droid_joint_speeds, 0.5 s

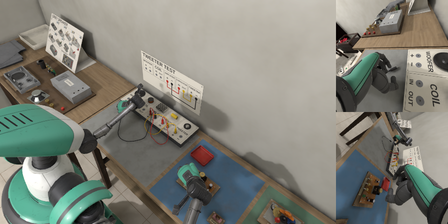R joints 86 101 -77 122 123 -48 -81, 437 -320 1000, 49 0 -87, 15 98 9, 16, tips 17 25 106, 17 69 107, 6 43 74, -10 40 66, -21 39 60. L joints 46 -4 -6 71 -44 -115 119, 583 287 852, 29 19 -94, 53 -85 -1, 16, tips 17 -25 107, 17 -69 107, 6 -43 74, -10 -40 66, -21 -39 59. Torso joints 237. Base. Camera 6 -599 1940, 49 47 -73, 70 -72 1

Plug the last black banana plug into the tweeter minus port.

[0.00, 0.00, 0.00, 0.00, 0.00, 0.00, 0.00, 0.83, 0.000, 0.000, 0.000, 0.000, 0.000, 0.000, 0.000, 0.000, 0.000, 0.000, 0.000, 0.000, 0.000, 0.000, 0.000, -0.20, 0.13, -0.01, 0.10, 0.12, 0.06, 0.10, 0.83, 0.000, 0.000, 0.000, 0.000, 0.000, 0.000, 0.000, 0.000, 0.000, 0.000, 0.000, 0.000, 0.000, 0.000, 0.000, 0.000, 0.000, 0.000, 0.000]
